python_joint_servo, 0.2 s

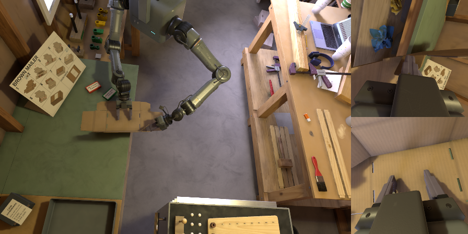R joints 35 -13 -46 72 -18 -62 32, 571 220 881, 52 42 -74, 63 -77 0, 65. L joints 2 75 -21 101 -21 10 149, 549 392 909, 71 -50 -50, 37 -33 87, 0. Torso joints 389. Base. Camera 1013 680 2238, -43 -14 -89, -57 81 15
right.servo_j([0.610, -0.224, -0.809, 1.264, -0.319, -1.089, 0.559])
right.gripper.move(0.065)
left.servo_j([0.039, 1.317, -0.361, 1.765, -0.363, 0.179, 2.609])
left.gripper.move(0.000)
torso.move(0.389)
base.move(0.000, 0.000, 0.000)

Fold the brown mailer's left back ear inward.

right.servo_j([0.609, -0.223, -0.818, 1.242, -0.314, -1.085, 0.559])
left.servo_j([0.014, 1.334, -0.359, 1.874, -0.334, 0.063, 2.641])
